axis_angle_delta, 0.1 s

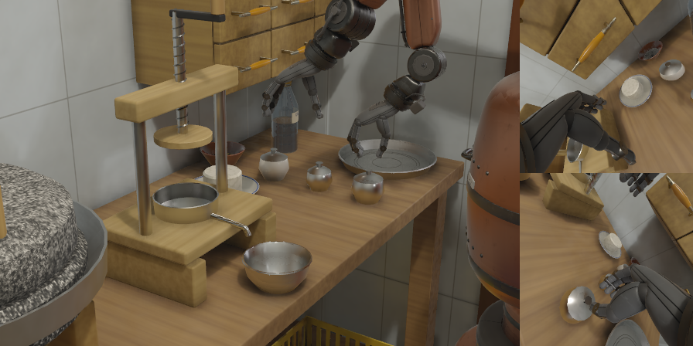R 407 -138 111, -1 1 -100, 100 9 -1, 27, tips 13 20 104, 18 59 105, 3 59 105, -10 60 102. L 535 -11 224, 0 0 -100, -100 0 0, 81, tips 13 10 103, 18 -89 104, 3 -89 105, -11 -90 102. Camera 160 1350 647, 29 -89 -36, -95 -31 -1

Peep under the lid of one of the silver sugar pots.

right position: 0.0 0.2 -0.2; rotation: -0.70 -0.57 0.43 0.6; gripper: 2.7; thumb: 0.0 0.0 0.0; index: 0.0 0.0 0.0; middle: 0.0 0.0 0.0; ring: 0.0 0.0 0.0
left position: 0.0 0.0 0.0
